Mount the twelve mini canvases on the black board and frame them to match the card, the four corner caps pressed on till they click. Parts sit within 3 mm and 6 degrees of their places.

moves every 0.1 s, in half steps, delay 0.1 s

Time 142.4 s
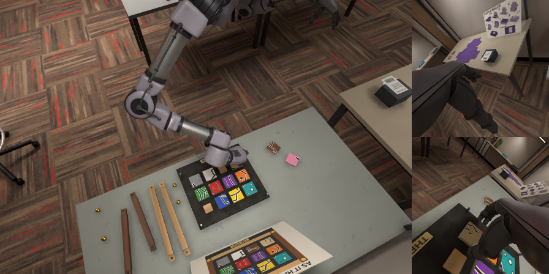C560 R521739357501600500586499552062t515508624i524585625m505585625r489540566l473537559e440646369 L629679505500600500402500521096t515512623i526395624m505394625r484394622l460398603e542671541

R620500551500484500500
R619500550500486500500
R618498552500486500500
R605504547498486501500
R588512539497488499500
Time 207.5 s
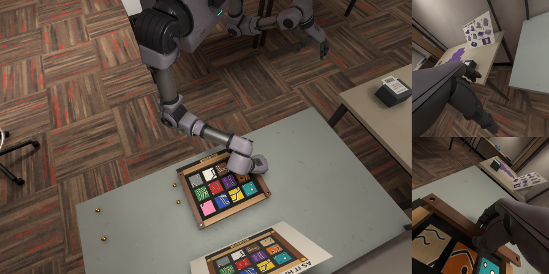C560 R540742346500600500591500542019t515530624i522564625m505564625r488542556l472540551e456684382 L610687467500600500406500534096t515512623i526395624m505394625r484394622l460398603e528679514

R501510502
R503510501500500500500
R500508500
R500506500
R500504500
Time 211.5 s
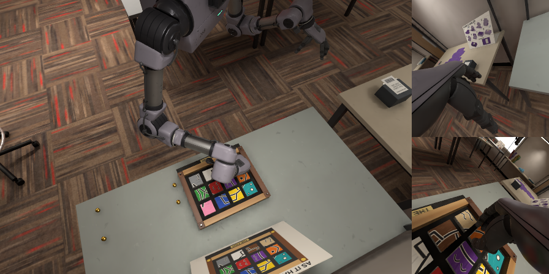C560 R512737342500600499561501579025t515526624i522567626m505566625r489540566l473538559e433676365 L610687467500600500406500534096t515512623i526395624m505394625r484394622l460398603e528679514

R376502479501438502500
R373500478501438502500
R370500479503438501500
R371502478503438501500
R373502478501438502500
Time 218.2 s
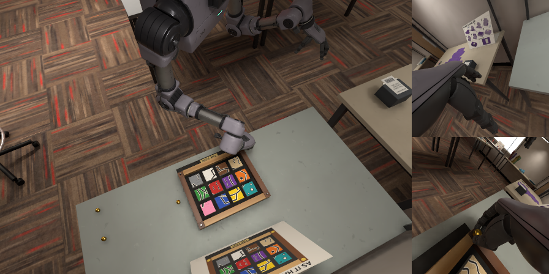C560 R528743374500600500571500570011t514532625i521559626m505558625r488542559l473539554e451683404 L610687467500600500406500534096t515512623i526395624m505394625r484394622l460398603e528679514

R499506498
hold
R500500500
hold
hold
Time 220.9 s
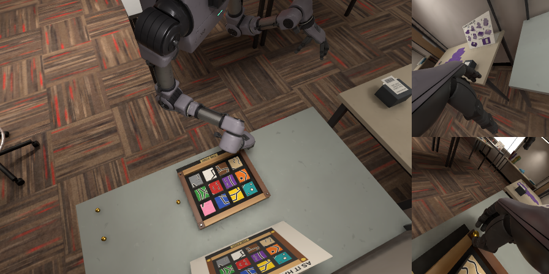C560 R527740374500600500571500570021t515529624i522565625m505565625r489540566l473538559e451683404 L610687467500600500406500534096t515512623i526395624m505394625r484394622l460398603e528679514

hold
Rt500503500i500496500m500496500
Rt500504500i500495500m500495500
Rt500504500i500495500m500495500
Rt500504500i499495500m500495500
Rt500504500i500495500m500495500
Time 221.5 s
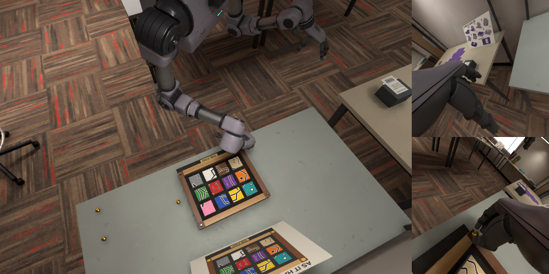C560 R527740374500600500571500570012t515533624i522560625m505560625r489540566l473538559e451683404 L610687467500600500406500534096t515512623i526395624m505394625r484394622l460398603e528679514

Rt500504500i499495500m500495500
Rt500504500i499494500m500495500
Rt500504500i499494500m500495500
Rt500504500m500496500
Rt500504500
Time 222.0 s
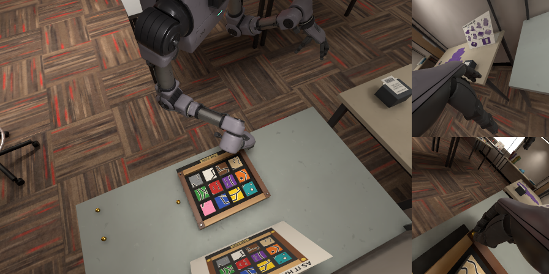C560 R527740374500600500571500570000t515539624i521552626m505552626r489540566l473538559e451683404 L610687467500600500406500534096t515512623i526395624m505394625r484394622l460398603e528679514

Rt500501499i500498499m500499499
Rt501509497i500494498m500495498r500500499l500500499
Rt502520492i499489495m500490495r500500497l500500497
Rt504530486i499484493m500486492
R500502500t504530485i499483492m500487492r500500497
Rr500500497l500500498
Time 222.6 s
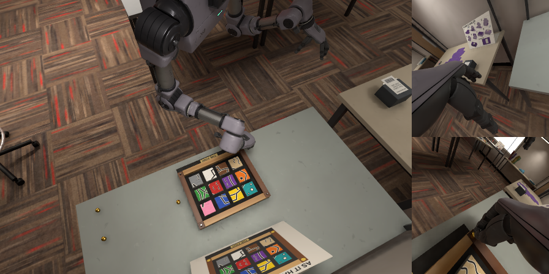C560 R527740374500600500571500570000t515543623i521551625m505547624r489540564l473538557e451683404 L610687467500600500406500534096t515512623i526395624m505394625r484394622l460398603e528679514

R500504500l500500498
R500506500r500500497l500500498
R500510500t504523489i499483493m500490494r500501497l500501498
R500512500t503518492i499486494m500493496l500501498
R500512500t502512495i499488496m500495498
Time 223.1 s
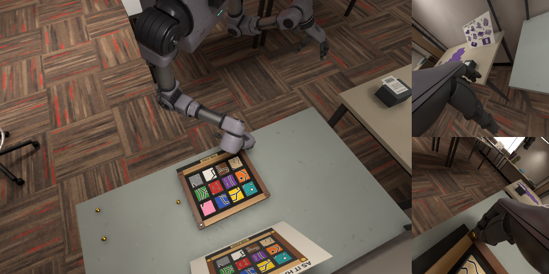C560 R528741374500600500571499570000t515545623i521551626m505547624r489541559l473538554e451683404 L610687467500600500406500534096t515512623i526395624m505394625r484394622l460398603e528679514

Rt501507497i499491497m500498499
Rt501503499i499494498m500499500r500500502l500500501
Rm500499499l500500502
Rr500500503l500500503
R497508499t500504499i500496499m500500499
R497504499t500497500i500505501m500506501r500499503l500499503
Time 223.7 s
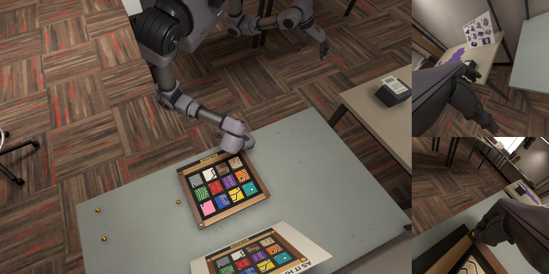C560 R528741374500600500571499570000t515542624i521551626m505548624r488541561l473539555e451683404 L610688467500600500406500534096t515512623i526395624m505394625r484394622l460398603e528679514

Rt500491501i501509500m500512501r500499504l500499503
Rt500488501i501511501m500512501r500499504l500499503
R498508501i501512500m500511501
R498510501i501509499
R500510500t500507500i499492499m500495500l500500501
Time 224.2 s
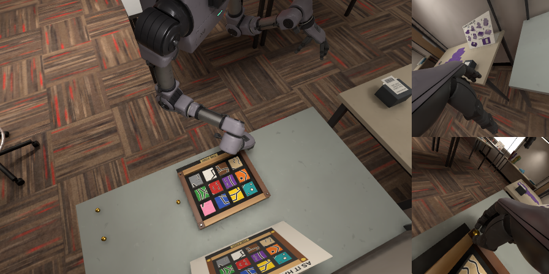C560 R527742374500600500571500570016t515531625i522563626m505562625r489540566l473538559e451683404 L610687467500600500406500534096t515512623i526395624m505394625r484394622l460398603e528679514

R500510500t500507500i499493500m500495500
R500508500t500507500i499495500m500494500
Rt500505498i500496498m500499499
Rt501506498r500500499l500500498
Rr500500498
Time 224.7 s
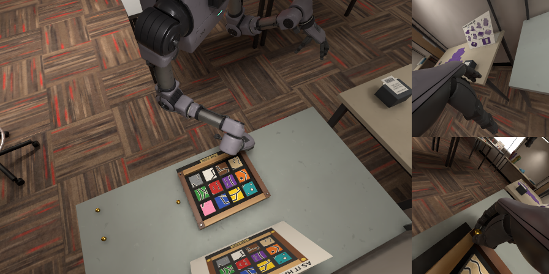C560 R527744374500600500571500570012t515533625i522560626m505559626r489540566l473538560e451683404 L610687467500600500406500534096t515512623i526395624m505394625r484394622l460398603e528679514

R500500500l500500498
R500494500r500500498l500500498
R500488500
R500480500
R500478500
R500486500m500499500
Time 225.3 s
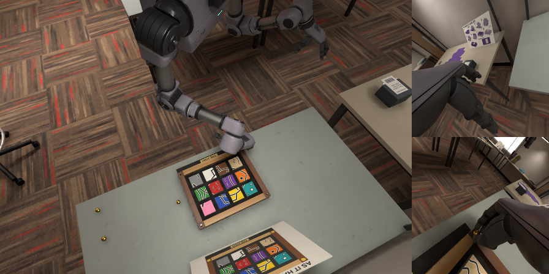C560 R527740374500600500571500570005t516537624i521557625m505558625r489540563l473538556e451683404 L610687467500600500406500534096t515512623i526395624m505394625r484394622l460398603e528679514

R500492500
Rt499500501i500499501m500498501r500500503l500500503
Rt499502501i500497501m500496501
Rt499503500i500496500m500495500
Rt500505500i499495500m500494500
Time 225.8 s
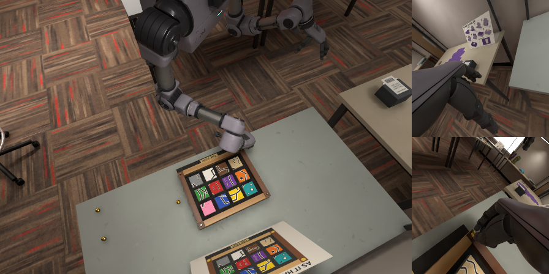C560 R527739374500600500571500570003t515538625i521556626m505556626r489540565l473537558e451683404 L610687467500600500406500534096t515512623i526395624m505394625r484394622l460398603e528679514

R499496498500504500500t500502500i500498500m500497500
R497490493500508500500t500495500i500505500m500505500
R489488474500520500500t500488500i501507499m500513500
R476488449500542500500t500486500i501514500m500515500
R462488425500562500500i501511500
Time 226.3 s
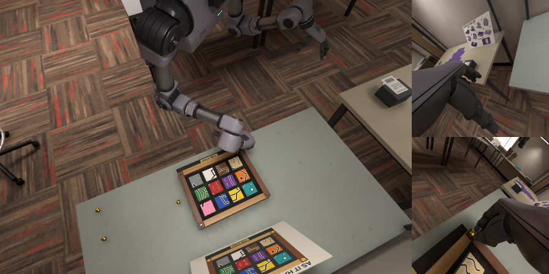C560 R526737371500600500576500564004t515537625i521556625m505557626r489540566l473538559e448683403 L610687467500600500406500534096t515512623i526395624m505394625r484394622l460398603e528679514

R455488408500576500500
R453488398500584500500
R452488397497588499500i500501500
R450488397497586499500
R452488403497584499500
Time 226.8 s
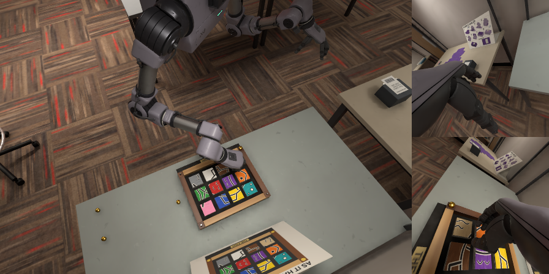C560 R513733344500600501600500490026t515527625i522567625m505567626r489540566l473538559e421675387 L610687467500600500406500534096t515512623i526395624m505394625r484394622l460398603e528679514

R453488400497584499500
R454488402498584501500
R457490409498578501500
R464492420496566502500
R473494442496550502500
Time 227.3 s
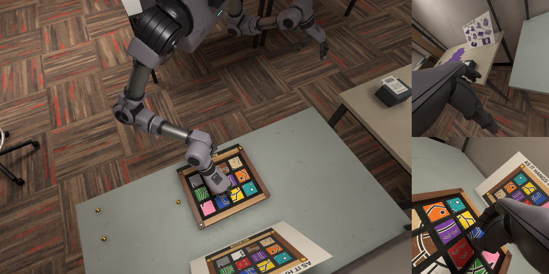C560 R502730320501600501570501429026t515526625i522567625m505567626r489540566l473538559e415671379 L610687467500600500406500534096t515512623i526395624m505394625r484394622l460398603e528679514

R483496466498530501500
R489500483498516501500
R490500487498510501500
R476502475498514501500
R454502452498526501500
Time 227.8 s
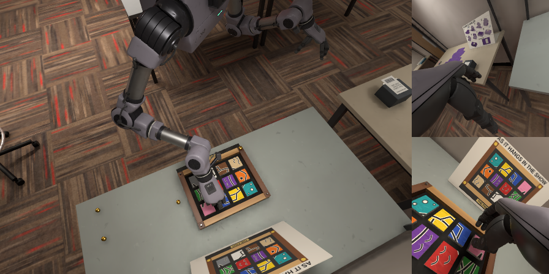C560 R497729311501600500548500412026t515526625i522567625m505567626r489540566l473538559e415671375 L610687467500600500406500534096t515512623i526395624m505394625r484394622l460398603e528679514

R432504431501542502500
R417506416501552502500
R405506408500558500500
R396504407498564501500
R391504412498566501500
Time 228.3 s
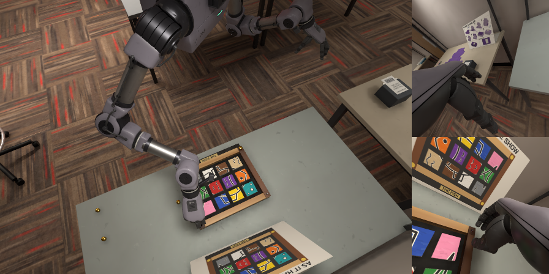C560 R474731289500600500503500400026t515526625i522567625m505567626r489540566l473538559e407656354 L610687467500600500406500534096t515512623i526395624m505394625r484394622l460398603e528679514

R390506420498568501500
R382508431499572503500
R378508443501572502500
R373508461500576500500
R369506477501578502500
